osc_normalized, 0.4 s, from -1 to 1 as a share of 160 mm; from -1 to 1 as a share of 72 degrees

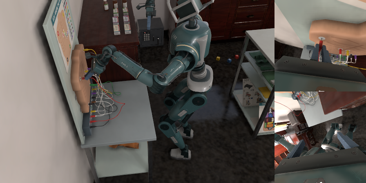R 324 -88 1177, -5 60 -80, 17 -79 -59, 110. L 545 500 1165, 65 22 -73, 34 -94 1, 11. Base. Camera -22 1460 2028, 21 -71 -68, -97 -24 -4

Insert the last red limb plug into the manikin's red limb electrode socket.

[0.000, 0.000, 0.000, 0.000, 0.000, 0.000, -1.00, 0.055, 0.019, -0.001, 0.000, 0.003, 0.001, 1.00, 0.000, 0.000, 0.000]
